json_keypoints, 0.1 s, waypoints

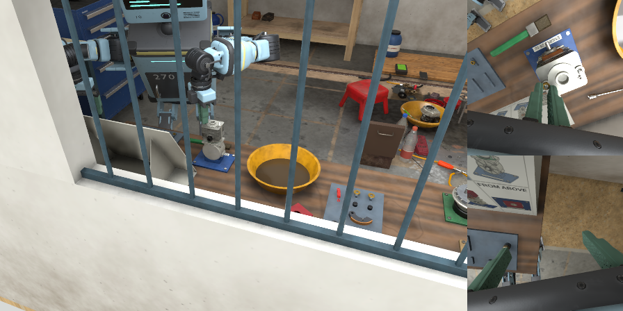R 496 -284 167, -1 -1 -100, 0 -100 1, 110. L 579 159 178, 1 0 -100, 86 51 1, 9. Base. Camera 1686 266 846, -80 0 -60, 0 100 -1
{"right": {"points": [497.3, -283.4, 287.1, 495.6, -219.0, 166.8, 495.7, -349.0, 167.5]}, "left": {"points": [578.5, 158.3, 297.9, 591.6, 166.3, 178.0, 566.7, 151.4, 177.8]}, "base": [0.0, 0.0, 0.000]}

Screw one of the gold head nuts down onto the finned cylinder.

{"right": {"points": [495.2, -284.1, 287.1, 495.3, -219.1, 167.1, 495.4, -349.1, 167.1]}, "left": {"points": [575.2, 158.2, 297.9, 586.1, 158.7, 178.0, 566.0, 157.9, 177.8]}}
